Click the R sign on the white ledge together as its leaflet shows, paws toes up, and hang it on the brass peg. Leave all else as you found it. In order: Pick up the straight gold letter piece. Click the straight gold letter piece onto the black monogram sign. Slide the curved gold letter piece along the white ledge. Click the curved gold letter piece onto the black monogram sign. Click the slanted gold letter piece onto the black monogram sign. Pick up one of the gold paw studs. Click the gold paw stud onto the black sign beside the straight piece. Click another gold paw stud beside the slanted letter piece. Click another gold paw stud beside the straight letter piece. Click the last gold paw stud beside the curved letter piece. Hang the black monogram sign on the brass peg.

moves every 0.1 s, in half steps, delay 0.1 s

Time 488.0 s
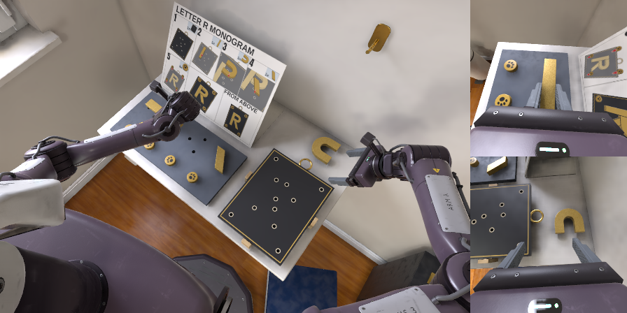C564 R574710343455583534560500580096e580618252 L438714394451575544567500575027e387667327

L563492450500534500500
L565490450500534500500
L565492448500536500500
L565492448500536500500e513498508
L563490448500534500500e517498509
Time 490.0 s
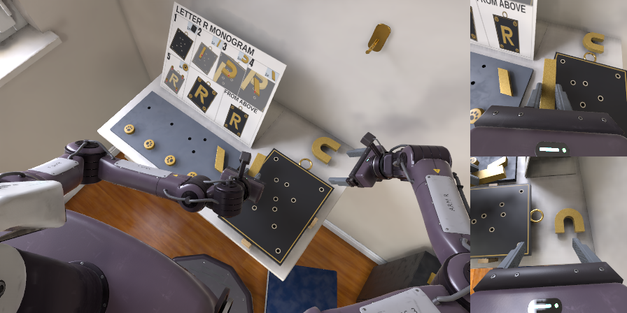C564 R574710343455583534560500580096e580618252 L512709336530575559588501453027e408669328

L536514465500522500500
L520520477498512500500e511514484
L508514487498506500500e504512487
L501504494e503504494
Le502502498
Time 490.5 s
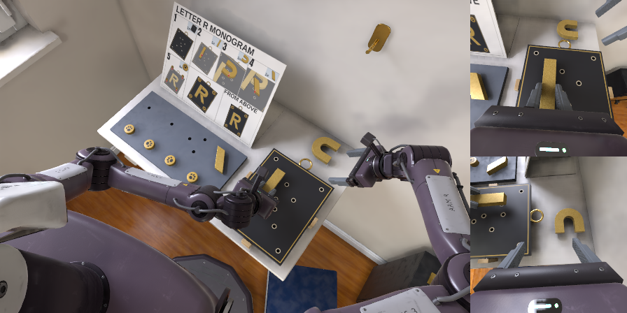C564 R574710343455583534560500580096e580618252 L521713327540576552579501438027e412672325

hold
hold
hold
L498500500
hold
hold
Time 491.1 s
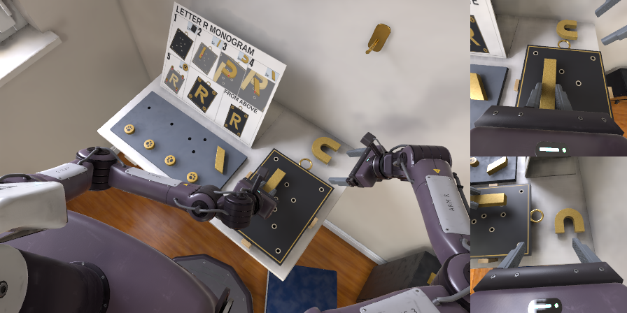C564 R574710343455583534560500580096e580618252 L521713327540576552579501438027e412672325

hold
L494496497500502498500
L491496494
L492502497
L496506497
L498506500
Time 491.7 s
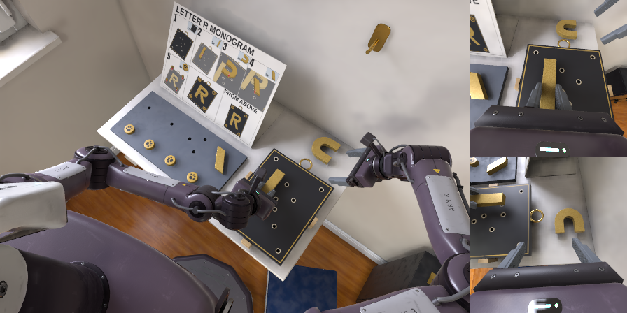C564 R574710343455583534560500580096e580618252 L520713327541575552578500438027e411671325

L498506498
L498508498
L498508498
L498506500
hold
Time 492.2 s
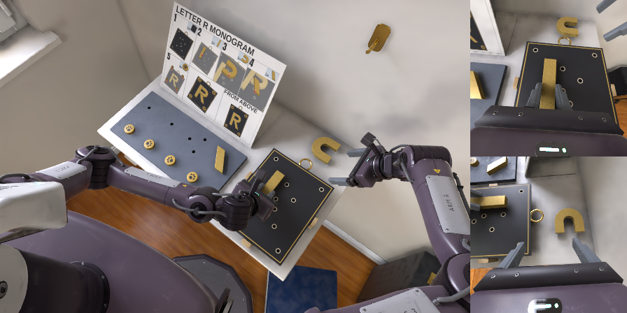C564 R574710343455583534560500580096e580618252 L521715327541575552578500438027e412671326

hold
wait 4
L498504500
L498510500
L498514500
L498520500
